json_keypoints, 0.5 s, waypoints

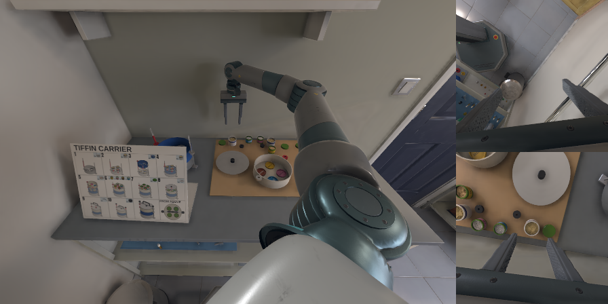R 627 -604 1027, 0 0 -100, 69 73 0, 63. L 198 554 1194, 0 0 -100, 0 100 0, 128. Base. Head -45 41. Camera 112 -59 1463, 53 -53 -66, -70 -71 0
{"right": {"points": [627.7, -604.6, 1146.8, 598.8, -634.6, 1026.8, 656.0, -574.0, 1026.8]}, "left": {"points": [198.5, 553.8, 1313.6, 198.3, 627.7, 1193.5, 198.4, 479.7, 1193.6]}, "base": [0.0, 0.0, 0.000], "head": [-0.778, 0.722]}

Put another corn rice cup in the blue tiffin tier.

{"right": {"points": [627.6, -604.3, 1018.7, 598.7, -634.7, 898.8, 656.5, -574.6, 898.6]}, "left": {"points": [198.3, 553.5, 1313.7, 198.2, 627.5, 1193.6, 198.3, 479.5, 1193.8]}, "base": [-0.1, -0.2, 0.000]}
